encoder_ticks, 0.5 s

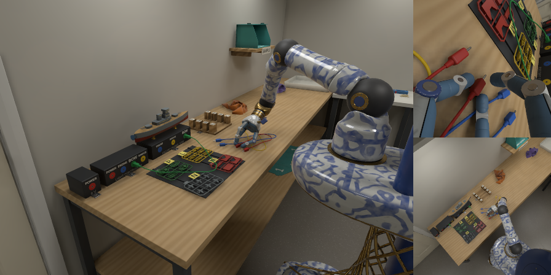R joints 24 68 -21 83 -114 -84 83, 510 -118 21, 15 81 -57, 91 11 40, 26, tips 0 -21 147, 18 10 146, -19 11 146. Torso joints 578. Base. Camera 51 842 514, 50 -76 -41, -84 -55 0
2322,2822,1814,2994,752,1090,2988,26,0,-21,147,18,10,146,-19,11,146,578,0,0,2048

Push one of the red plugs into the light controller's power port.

2323,2827,1814,2990,753,1091,2988,10,0,-11,147,11,6,147,-12,7,146,578,0,0,2048
